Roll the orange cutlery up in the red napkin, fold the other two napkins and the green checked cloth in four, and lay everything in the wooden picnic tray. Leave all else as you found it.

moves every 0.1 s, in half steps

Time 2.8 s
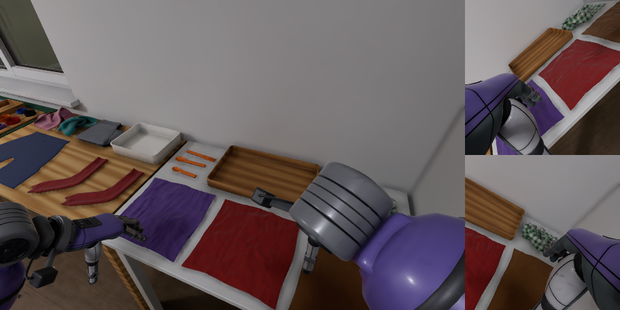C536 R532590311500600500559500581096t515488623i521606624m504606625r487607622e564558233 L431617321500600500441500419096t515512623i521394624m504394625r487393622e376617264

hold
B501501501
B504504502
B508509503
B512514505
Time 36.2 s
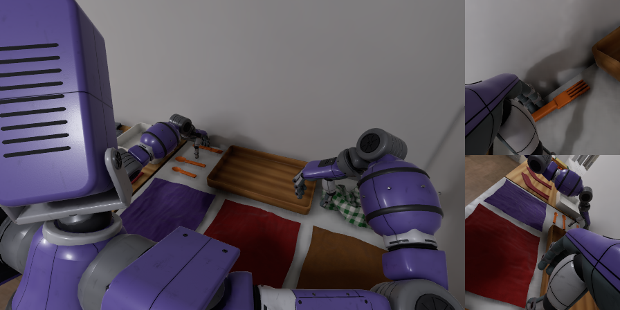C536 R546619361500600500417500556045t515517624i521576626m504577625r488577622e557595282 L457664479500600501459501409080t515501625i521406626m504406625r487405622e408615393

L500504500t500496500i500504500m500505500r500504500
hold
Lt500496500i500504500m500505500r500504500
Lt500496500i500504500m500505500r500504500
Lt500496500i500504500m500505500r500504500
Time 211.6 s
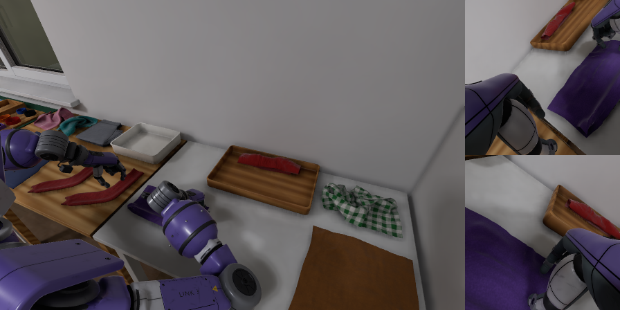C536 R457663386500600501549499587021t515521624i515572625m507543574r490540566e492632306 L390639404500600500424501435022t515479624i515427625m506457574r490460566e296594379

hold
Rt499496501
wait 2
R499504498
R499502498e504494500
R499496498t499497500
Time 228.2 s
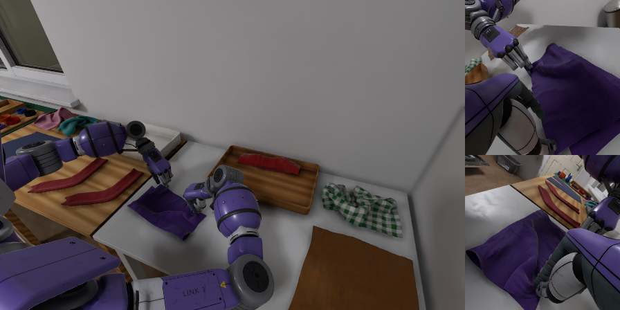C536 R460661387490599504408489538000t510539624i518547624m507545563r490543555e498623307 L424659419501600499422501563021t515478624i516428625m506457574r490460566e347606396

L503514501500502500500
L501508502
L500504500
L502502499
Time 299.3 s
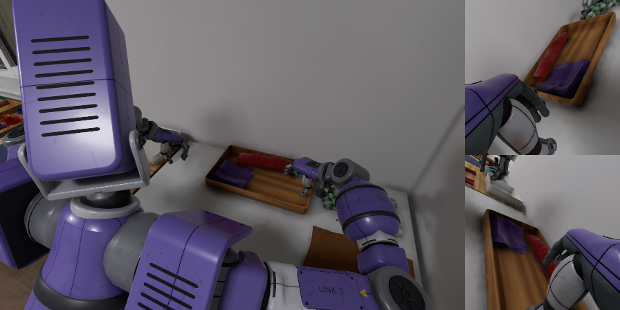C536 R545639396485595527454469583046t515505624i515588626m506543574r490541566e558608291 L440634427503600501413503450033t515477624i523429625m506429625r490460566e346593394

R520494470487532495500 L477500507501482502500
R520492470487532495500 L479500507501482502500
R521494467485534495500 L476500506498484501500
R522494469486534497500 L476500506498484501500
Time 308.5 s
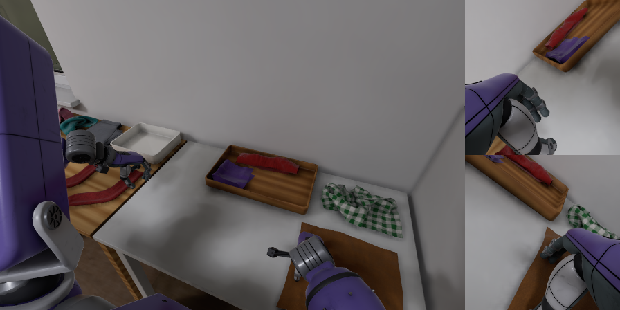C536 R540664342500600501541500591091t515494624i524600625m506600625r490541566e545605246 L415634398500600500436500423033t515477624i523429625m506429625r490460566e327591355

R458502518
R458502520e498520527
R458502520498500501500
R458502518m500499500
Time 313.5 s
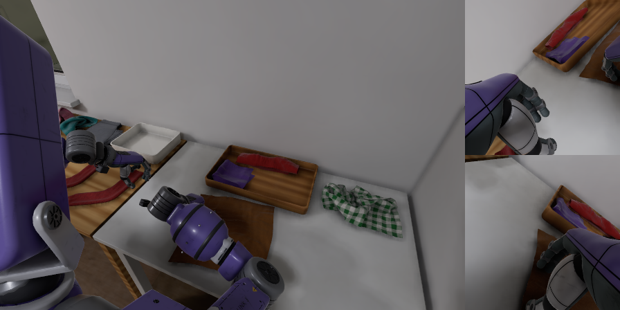C536 R458661379500600500541500591050t515514624i523578625m507580625r490541566e505634311 L415634398500600500436500423033t515477624i523429625m506429625r490460566e327591355

R501480502t501514498i500494499m499494498r500500498
R503478501t500501500i500497500m500496500r500500501
R507480497t500502500i500497500m500497500r500500501
R516484491t501510498i500493499m500494499r500500499
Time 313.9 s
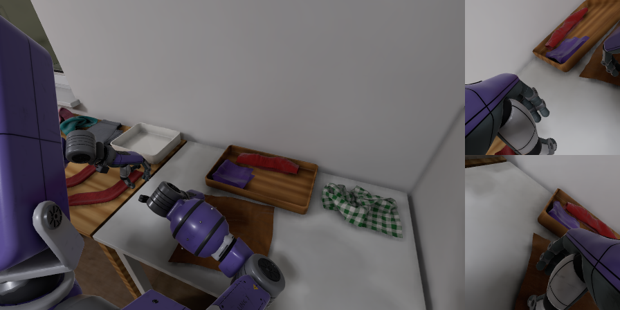C536 R459656378500600500541500591039t515521624i523574625m506575625r490541566e506633312 L415634398500600500436500423033t515477624i523429625m506429625r490460566e327591355

R530486488t500499500i501500500m500499500r500499500e528490488
R541488483m500501501
R548490480i500504501r500500501
R553492476
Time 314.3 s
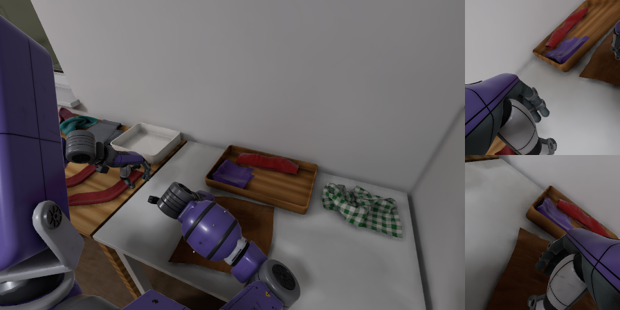C536 R467654375500600500541500591039t515520624i524574625m506574625r490540566e513631308 L415634398500600500436500423033t515477624i523429625m506429625r490460566e327591355

R558492473
R558494473
R558494473e548488458
R556494474
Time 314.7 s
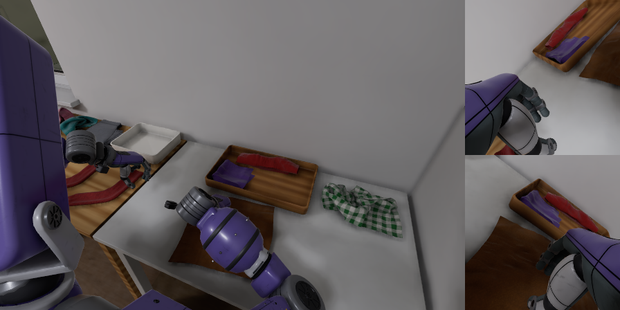C536 R479653369500600500541500591040t515519624i524575626m506575625r490540566e522630299 L415634398500600500436500423033t515477624i523429625m506429625r490460566e327591355

R559492475
R559492475
R558494473
R558492473
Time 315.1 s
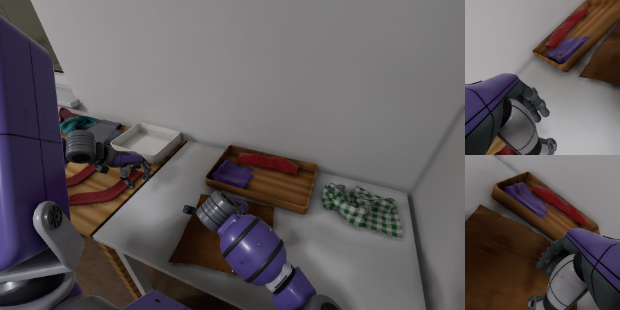C536 R493651363500600500541500591040t515519624i524575626m506575625r490540566e531627288 L415634398500600500436500423033t515477624i523429625m506429625r490460566e327591355

R556492474
R553494476
R546494481e527476456
R539496484
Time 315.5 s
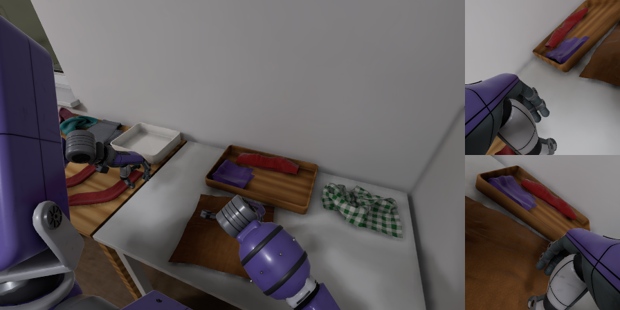C536 R504649358500600500541500591040t515519624i524575626m506575625r490540566e537623278 L415634398500600500436500423033t515477624i523429625m506429625r490460566e327591355

R526498489
R516498491
R507498497
hold
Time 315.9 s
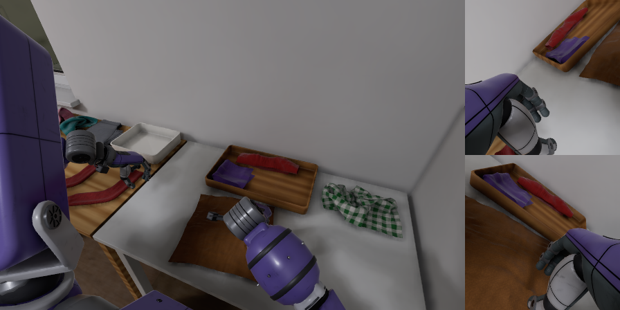C536 R507649356500600500541500591040t515519624i524575626m506575625r490540566e539621274 L415634398500600500436500423033t515477624i523429625m506429625r490460566e327591355

hold
R500500500
Lt500504500i500496500m500496500
L506502498500498500500
R501500502 L511504495
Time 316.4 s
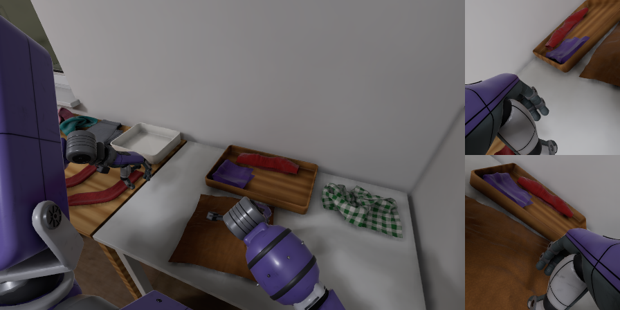C536 R507649356500600500542500591040t515519624i524575626m506575625r490540566e539621274 L415634397500600500437500422040t515480624i523426625m506426625r490460566e328591355

R502502504500498500500 L521508489500494500500
R502502504500496500500 L531510485500492500500
R504502505500494500500 L543514480500488500500
R504502505500494500500 L551518477500486500500
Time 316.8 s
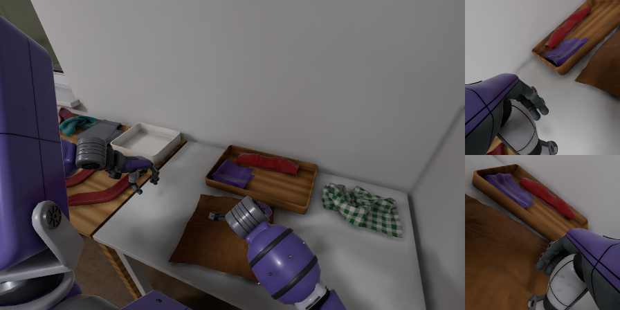C536 R508649357500600500539500592040t515519624i524575626m506575625r490540566e539621274 L423637394500600500443500418041t515481624i523425625m506425625r490460566e333594360

R505504507500494500500 L555518475500486500500
R505504507500494500500 L556518472500486500500
R505504507500494500500 L557518472500484500500
R505502507502494499500 L556518474500484500500e571518535
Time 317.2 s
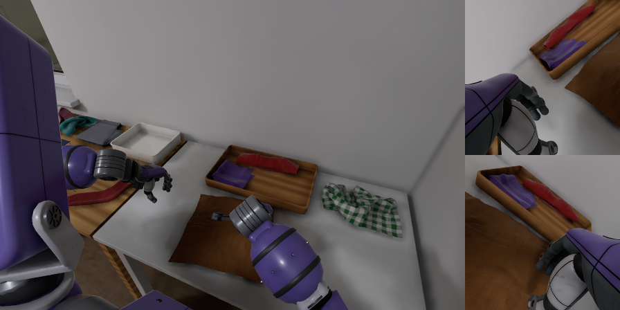C536 R509650359500600500534500594040t515519624i524575626m506575625r490540566e539620274 L435641388500600500452500412041t515481624i523425625m506425625r490460566e345599367

R505502507502494499500 L558520473500484500500
R504504505500494500500 L556518474500484500500
R503504507500494500500 L556520472500486500500
R505502507500494500500 L556518472502486499500
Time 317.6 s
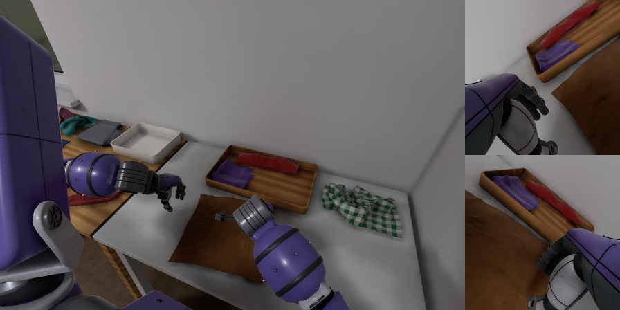C536 R509651360500600500530500595040t515519624i524575626m506575625r490540566e540620273 L447645382500600500463500407041t515481624i523425625m506425625r490460566e361604373

R505502507500494500500 L556520474500486500500
R504504505500494500500 L553520476501486502500e576516510
R502506506 L547520478500488500500
R502508506501496502500 L538518482500490500500
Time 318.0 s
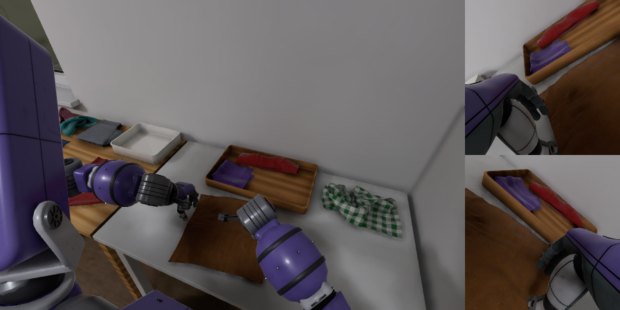C536 R510652361500600500527500596040t515519624i524575626m506575625r490540566e540620273 L457648377500600500471501404041t515481624i523425625m506425625r490460566e377608375

R502512504 L525520487500494500500
R503514501500498500500 L516520491502496499500
R501516502 L508522494500498500500
R501516502 L506522498
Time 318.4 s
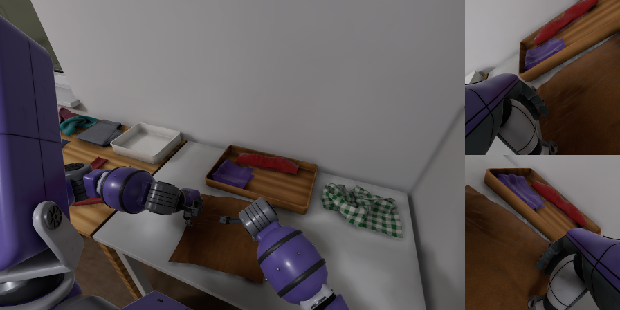C536 R511655362500600500525500597040t515519624i524575626m506575625r490540566e539621272 L461654375500600500475500403041t515481624i523425625m506425625r490460566e383611374

R501518502 L504522500
R501516502 L502522499
R501516502 L502522499
R501516502 L502520499
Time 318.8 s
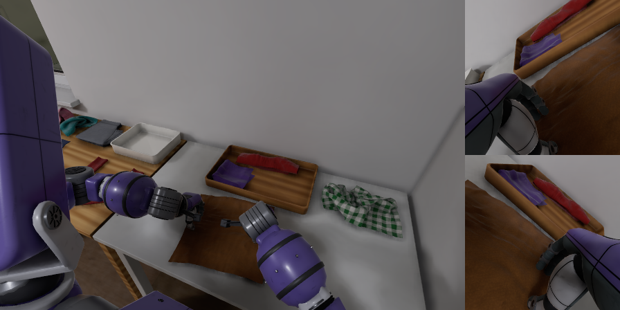C536 R511659362500600500525500597040t515519624i524575626m506575625r490540566e539622272 L462658375500600500475500403041t515481624i523425625m506425625r490460566e383614374

R500514500 L502516499
R500510500 L502512499
R500508500 L502510499
hold
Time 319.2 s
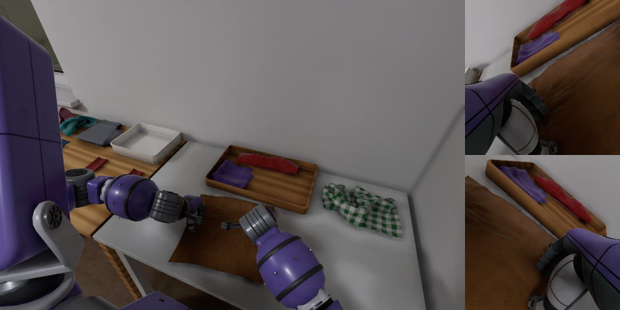C536 R511661362500600500525500597040t515519624i524575626m506575625r490540566e538623271 L462661375500600500475500403041t515481624i523425625m506425625r490460566e383615373

R498502501 L500504500
hold
hold
hold
R500502500 L500500500
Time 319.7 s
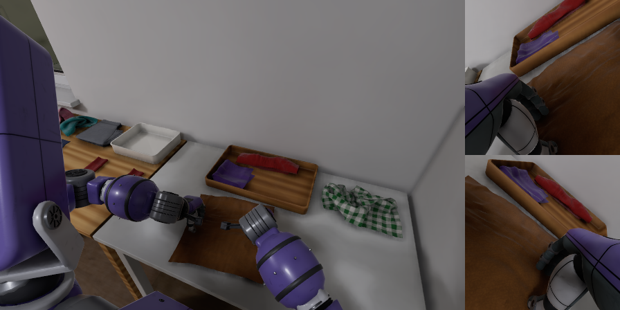C536 R511661362500600500525500597040t515519624i524575626m506575625r490540566e538624272 L462661375500600500475500403041t515481624i523425625m506425625r490460566e383616373

R500504500 L500504500e501494502
R500506500 L500506500
R500508500 L500508500
R500510500 L500510500
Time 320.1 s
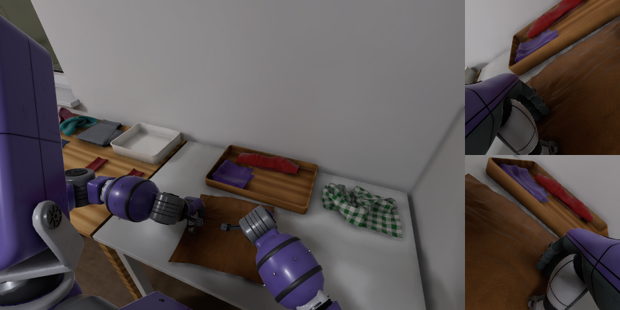C536 R511662362500600500525500597040t515519624i524575626m506575625r490540566e538624271 L462663375500600500475500403041t515481624i523425625m506425625r490460566e383615373

R500510500 L500508500
R500508500 L500506500
R500506500 L500506500
hold
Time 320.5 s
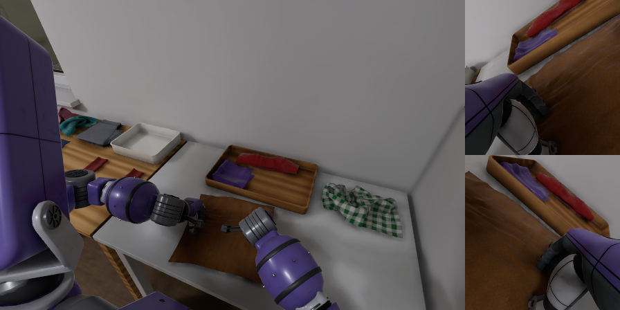C536 R511664363500600500525500597040t515519624i524575626m506574625r490540566e538624271 L462664375500600501475501403041t515481624i523426625m506426625r490460566e383616373

hold
Rt500505500i500494500m500495500 Lt500496500i500504500m500504500
hold
Ri500494500m500495500 Li500504500m500504500
Rt500503500i500494500m500495500 Lt500497500i500504500m500504500
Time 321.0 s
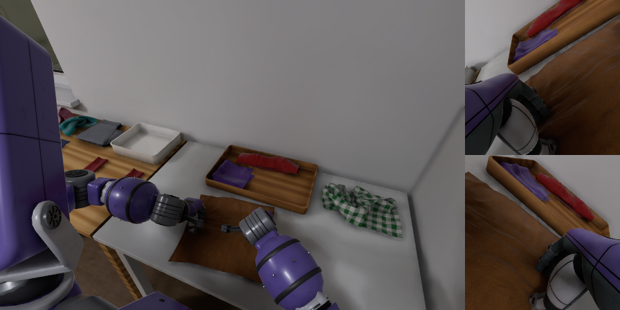C536 R511664363500600501525500597031t515524624i524569626m506570625r490540566e538625271 L462664375500600501475501403034t515478624i523429625m506429625r490460566e383616373

Rt500503500i500494500m500495500 Lt500497500i500504500m500504500
Ri500494500m500495500 Lt500497500i500504500m500504500
Rt500503501i500494500m500495500 Lt500496500i500504500m500504500
Rt500504501i500493500m500495500 Li500504500m500504500
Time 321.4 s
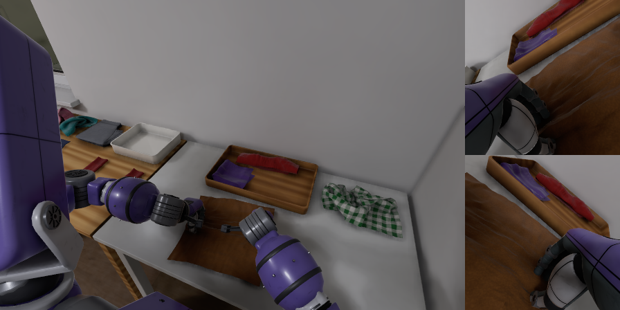C536 R511663363500600501525499597021t515527624i524563626m506563625r490540566e538625271 L462664375500600500475500403027t515476624i523434625m506434625r490460566e383616373

Rt500504500i500493500m500495500 Lt500496500i500504500m500504500
Rt500507500i500493500m500495500 Lt500496500i500504500m500504500
Rt500507499i500493499m500495499 Lt500495500i500504500m500504500
Rt500507500i500492499m500494500 Lt500495500i500504500m500504500
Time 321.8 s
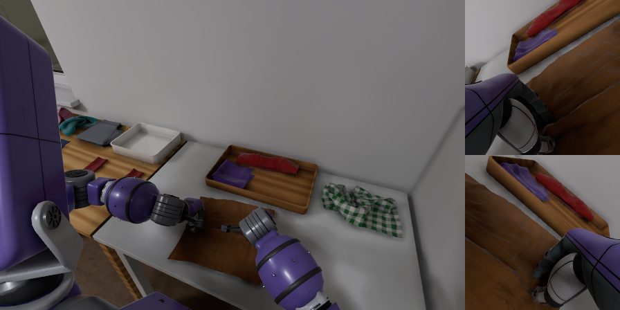C536 R511663363500600500525500597008t515532625i524555626m506557625r490540566e538624271 L462663375500600500475500403020t515474624i524439625m506439625r490460566e383616373

Rt500506500i499493499m500495500 Lt500494500i500504500m500504500
Rt500506500i499494499m500495500 Lt500494500i500505500m500504500
Rt500507500m500494500 Lt500493500i500505500m500504500
Rt500508499m500494499 Lt500493499i500505500m500505500
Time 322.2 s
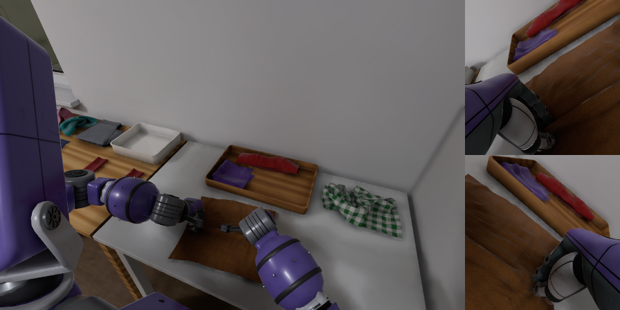C536 R511663362500600500525500597000t515537625i523547624m506551626r490540566e538624271 L462663375500600500475500403011t515470625i524444625m506444625r490460566e383616373

Rt500509499 Lt500492499i500505500m500505500
Rm500497499 Lt500493499i500505500m500505500
Rt501511496i499497499m499495498r500500499 Lt500494500i500505499m500505500
Rt502519492i497493497m499492496r500500497 Lt500495500i500505499m500505500
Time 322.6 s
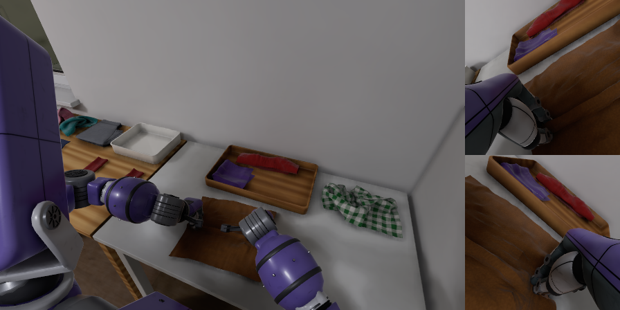C536 R511663362500600500525500597000t515540626i524547625m507548626r490540566e538624271 L462663375500600500475500403000t515464625i524449626m506449626r490460566e383616373

Rt503525489i496490495m498490494 Lt500495499i499504499m500503499
Rr500500497 Lt501485495i497509497m499507496r500500498
Rt502523490i497489495r500500497 Lt502476491i496513495m499511494r500500497
Lt502474490i496513495m499512494r500500497
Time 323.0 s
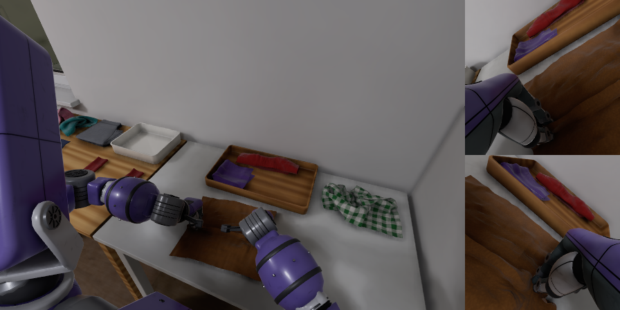C536 R511663362500600500525500597000t515542625i521549625m508547625r490540562e538624271 L462663375500600500475500403000t515464625i525451625m507450626r490460564e383616373

Rr500500497 Lr500500497
Lr500500497
Rr500501497 Lr500500497
Lr500500497
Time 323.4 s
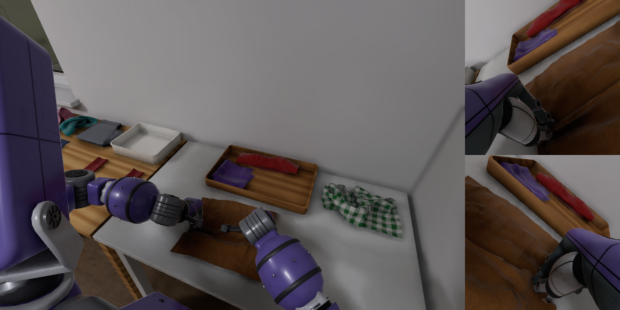C536 R511663363500600500525500597000t515542625i521549625m508547625r490541559e538624271 L462663375500600500475500403000t516461625i526452625m503455624r490460561e383616373

Rr500501498 Lr500499497
Rr500501498 Lr500499497
hold
Rr500501499 Lr500499498
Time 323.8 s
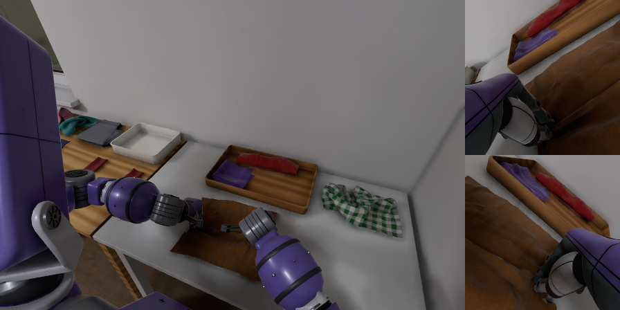C536 R511663363500600500525500597000t515542625i520549625m507547625r490542556e538624271 L462663375500600500475500403000t516461625i526452625m503455624r490458556e383616373

hold
Lr500498499
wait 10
R502502499 L500500500
R502498499 L500496500
R500490500 L500490500
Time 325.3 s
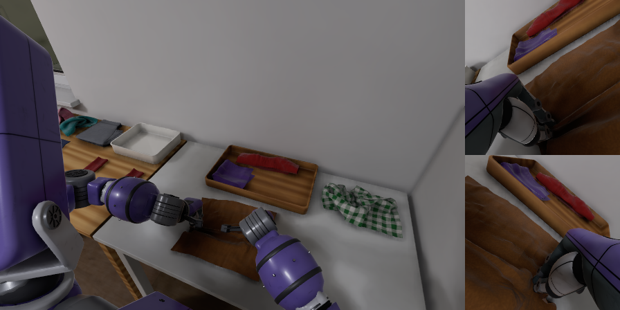C536 R511663362500600500525500597000t515542625i520549625m507547625r490543556e538624271 L462663375500600500475500403000t516461625i526452625m503455624r490456555e383616373

R501482502 L500484500
R501480502 L500480500
R500480500 L500480500
R500478500 L500480500
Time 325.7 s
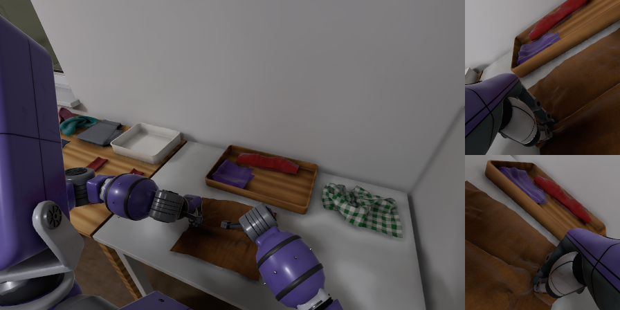C536 R511660363500600500525500597000t515542625i520549625m507547625r490543556e538623272 L462660375500600500475500403000t516461625i526452625m503455624r490456555e383614373

R500478500 L500480500
R500478500e507486506 L500478500
R500480500 L500480500
R500480500 L500480500
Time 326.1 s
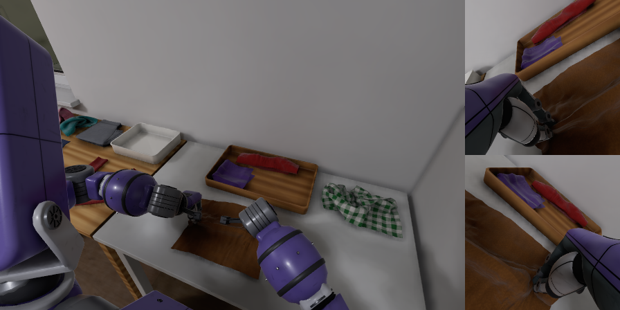C536 R511655363500600500525500597000t515542625i520549625m507547625r490543556e539621273 L462655375500600500475500403000t516461625i526452625m503455624r490456555e384613374

R500482500 L500482500
R500486500 L500486500
R500490500 L500492500
hold
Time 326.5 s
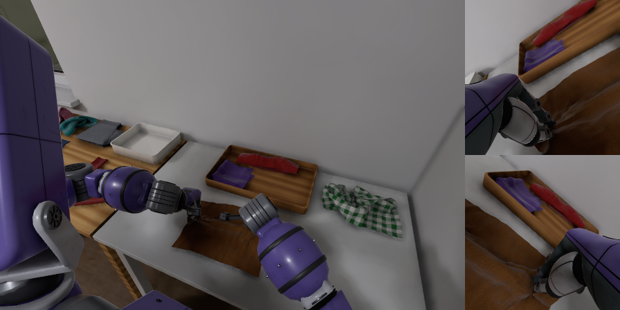C536 R511652362500600500525500597000t515542625i520549625m507547625r490543556e540620274 L462652375500600500475500403000t516461625i526452625m503455624r490456555e384612374

hold
hold
hold
R500504500 L500502500
R500508500 L500506500
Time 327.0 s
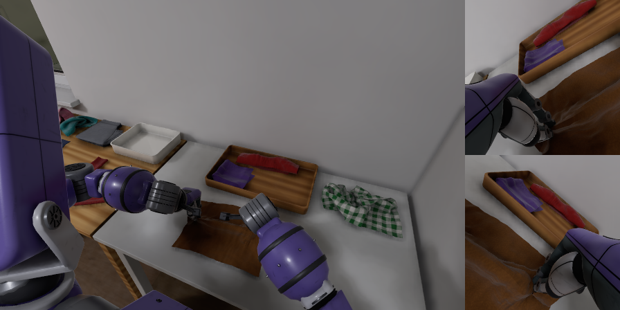C536 R511652363500600500525500597000t515542625i520549625m507547625r490543556e540620273 L462652375500600500475500403000t516461625i526452625m503455624r490456555e384612374

R500514500 L500514500e500500500
R500518500 L500520500e497502499
R500522500 L500522500
R500522500 L500524500
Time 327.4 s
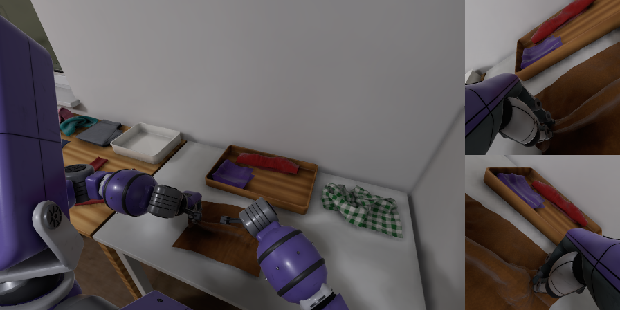C536 R511656363500600500525500597000t515542625i520549625m507547625r490543556e539621273 L462656375500600500475500403000t516461625i526452625m503455624r490456555e384612374

R500524500 L500522500
R500522500 L500520500
R500516500 L500516500
R500510500 L500510500
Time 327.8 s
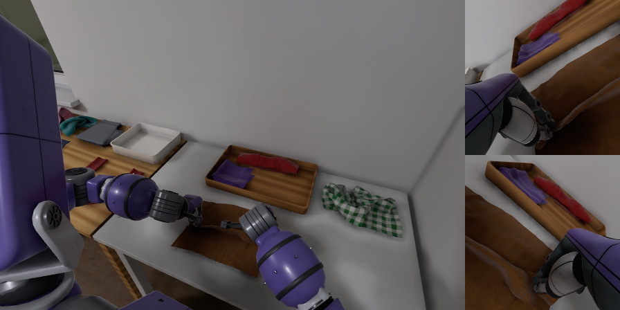C536 R511660363500600500525500597000t515542625i520549625m507547625r490543556e539623272 L462660375500600500475500403000t516461625i526452625m503455624r490456555e383615373

L500504500
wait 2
Rt502519492i500490496m498494496r500500501 Lt501481492i496507497m502505496r500501501
Rt501501498i503503500m500508500r500499504 Lt500498498i499494501m503491501r500502504
Rt500480500i503524501m500525501r500499507 Lt499518500i500477502m503473502r500502507
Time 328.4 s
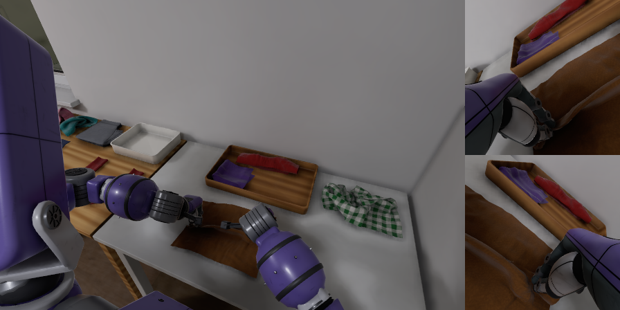C536 R511660363500600500525500597000t515542624i523549625m507549625r490542557e539623272 L462660375500600500475500403000t516460624i525449626m504452624r490458557e383615373

Rt500471501i501526501m500529501r500500507 Lt499526500i500474500m501470501r500500507
Rt500475500i500520500m499523500r500499506 Lt499524501i499480500m501476500r500501506
Ri500512499 Lt500512500i498488499r500501504
Ri500506499r500499502
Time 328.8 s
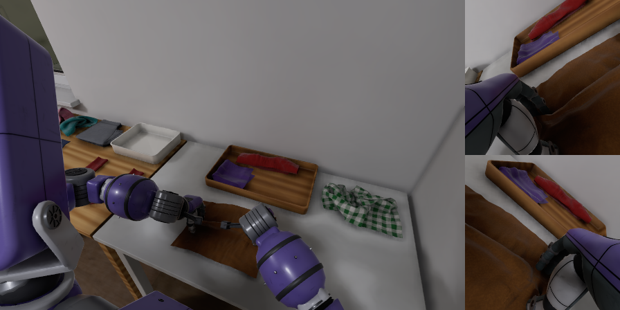C536 R511660363500600500525500597047t515515624i524575626m506578625r490541565e539623272 L462660375500600500475500403048t515485625i524424626m506421625r490459565e383615373

Rt500499500
hold
Lt500499500
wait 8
R500498500 L500498500
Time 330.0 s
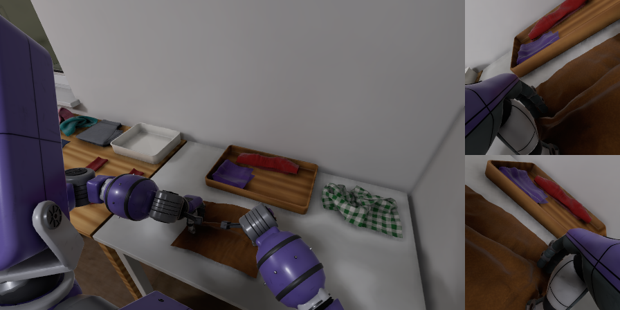C536 R511660363500600500525500597050t515514624i524579625m506579625r490541566e539623272 L462660375500600500475500403050t515485625i524421626m506420625r490459566e383615373

R500494500500498500500 L500494500
R501488497 L500488500500502500500
R501482497500496500500 L498482501500504500500
R501476497500494500500 L498476501500506500500
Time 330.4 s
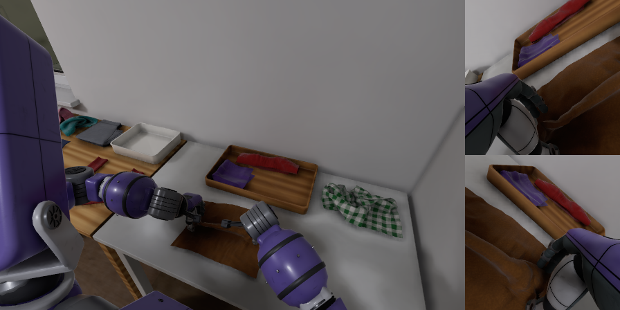C536 R511657362500600500523500597050t515514624i524579625m506579625r490541566e539622272 L462657375500600500473500404050t515485625i524421626m506420625r490459566e383614373

R501472497500494500500 L498472501500508500500
R501470497500492500500 L498470501500508500500
R500472496500490500500 L498472501500510500500e490478508
R503476492500486500500 L496476500500516500500
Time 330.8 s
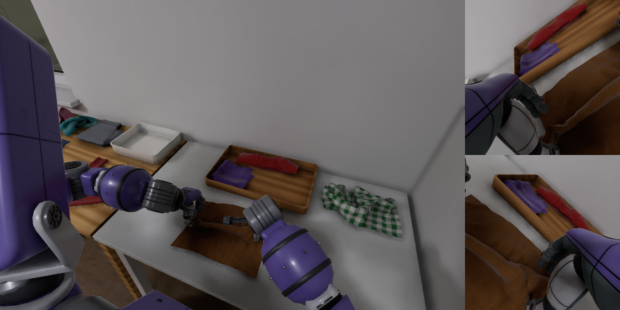C536 R511651361500600500516500599050t515514624i524579625m506579625r490541566e541619271 L462651375500600501466501406050t515485625i524421626m506420625r490459566e381610375

R504478490500482500500 L491480499500522500500
R505484485500478500500 L488484498498526501500
R506490482500474500500 L487488499498530501500
R506494482500472500500 L484492498500534500500
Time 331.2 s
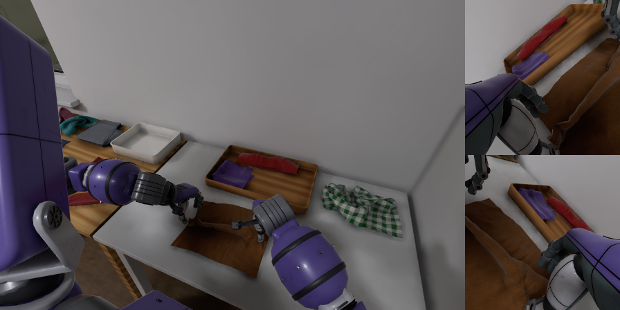C536 R512648358500600500501500600050t515514624i524579625m506579625r490541566e543615267 L459648375500600500450500414050t515485625i523421626m506420625r490459566e374607375

R507494482498470501500 L482494499500536500500
R507494480498468501500 L482494499500538500500
R505492481500470500500 L484494498500536500500e452480494
R507494480500470500500 L484494498499536498500
